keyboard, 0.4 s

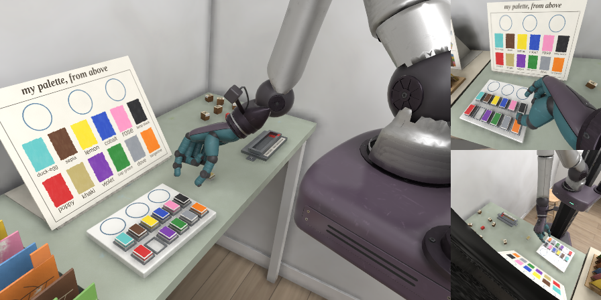R -50 411 590, -32 80 -51, -80 7 60, 27, tips 15 18 124, 14 77 125, 6 43 74, -10 40 66, -21 39 59. Base. Camera 496, 3 50 86, 100 -6 0

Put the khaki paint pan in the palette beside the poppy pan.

> d30 f7 w68 i3 x1
